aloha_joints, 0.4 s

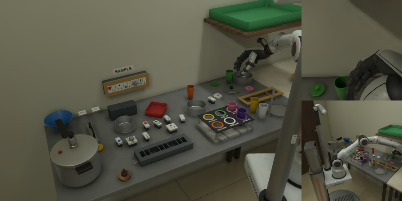R joints 10 48 63 35 59 -49, 844 56 114, -9 54 -84, 99 14 -2, 56, tips 21 28 177, 34 105 178, 9 105 178, -14 57 94, -30 55 84. Torso joints 424. Base. Camera -692 509 842, 85 6 -52, 4 -100 -6
[0.173, 0.835, 1.093, 0.608, 1.028, -0.861, 0.41, 0.021, 0.028, 0.177, 0.034, 0.105, 0.178, 0.009, 0.105, 0.178, -0.014, 0.057, 0.094, -0.030, 0.055, 0.084, 0.424, 0.000, 0.000, 0.000]

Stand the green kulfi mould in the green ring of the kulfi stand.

[0.131, 0.993, 0.825, 0.529, 1.061, -0.731, 0.41, 0.021, 0.028, 0.177, 0.034, 0.105, 0.178, 0.009, 0.105, 0.178, -0.014, 0.057, 0.094, -0.030, 0.055, 0.084, 0.424, 0.000, 0.000, 0.000]
